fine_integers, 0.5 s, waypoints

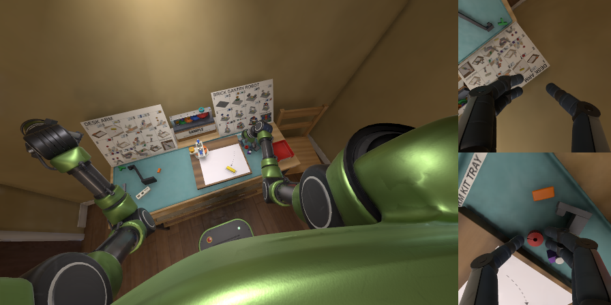R 571 -312 25, 0 0 -100, -69 -72 0, 33, tips 0 -26 146, 12 24 147, -12 24 147. L 634 444 423, 63 21 -75, 40 74 54, 36, tips 0 27 145, 12 -26 146, -12 -26 146. Base. Camera 97 -22 891, 47 -16 -87, -33 -94 0
57074,-31168,2530,-29108,11732,33,3287,0,-2553,14570,1152,2449,14709,-1151,2438,14670,63382,44353,42253,7800,23764,5644,3617,0,2719,14536,1152,-2590,14630,-1151,-2627,14648,0,0,0

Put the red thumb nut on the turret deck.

57106,-31130,2510,-29108,11730,30,1637,0,-1733,14572,1151,1638,14713,-1151,1768,14672,63391,44360,42244,7825,23769,5644,3628,0,2636,14532,1151,-2634,14625,-1151,-2637,14642,-4,-4,-1
